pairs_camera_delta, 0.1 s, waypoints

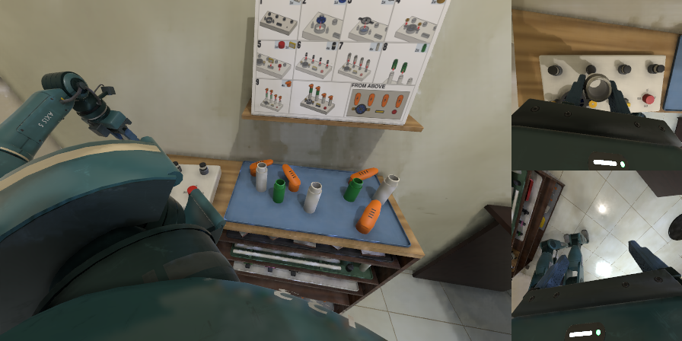R 427 333 34, 0 75 66, 65 50 -57, 110. L -422 -100 606, 11 46 88, 96 18 -22, 41. Base. Head 49 41. Camera 530, 0 -75 -66

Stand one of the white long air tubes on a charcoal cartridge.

R: position x=+0 y=+1 z=+0 | L: position x=-92 y=-13 z=+26 rotation rx=+0.5 ry=+0.4 rz=+1.0 grip=-10 | base forward=+0 left=+0 turn_left=+0.0 | head pan=-0.1 tilt=+0.0
